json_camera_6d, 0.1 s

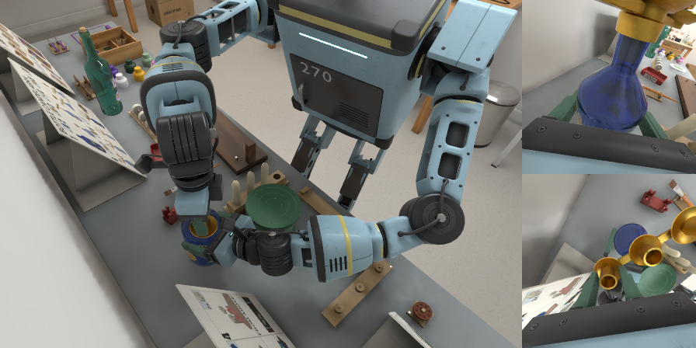R -110 87 646, 0 67 74, -1 -74 67, 36. L -142 132 800, -82 -12 55, 49 -65 59, 89. Base. Camera 776, 2 -67 -74
{"right": {"position": [-0.110, 0.087, 0.646], "rotation": [-1.000, 0.006, -0.005, -0.008, -0.745, 0.667], "gripper": 0.036}, "left": {"position": [-0.142, 0.132, 0.800], "rotation": [-0.285, -0.754, -0.592, 0.491, -0.645, 0.585], "gripper": 0.089}, "base": [0.000, 0.000, 0.000]}

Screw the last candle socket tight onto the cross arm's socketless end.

{"right": {"position": [-0.110, 0.087, 0.646], "rotation": [-0.886, 0.346, -0.309, -0.464, -0.661, 0.590], "gripper": 0.036}, "left": {"position": [-0.142, 0.131, 0.800], "rotation": [-0.286, -0.753, -0.593, 0.492, -0.647, 0.583], "gripper": 0.079}, "base": [0.000, 0.000, 0.000]}
